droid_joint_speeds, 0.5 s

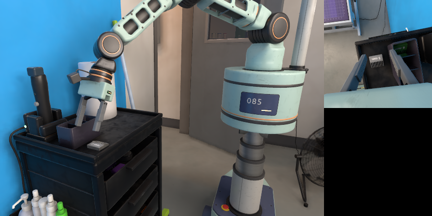R joints 44 67 15 63 -2 29 -39, 694 -430 914, 42 -6 -91, -1 -100 7, 55. Torso joints 236. Camera 1072 -25 1118, -87 -41 -28, -42 91 0

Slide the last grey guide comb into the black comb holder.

[0.00, -0.01, 0.01, -0.01, 0.00, 0.03, -0.01, 0.33, 0.002]
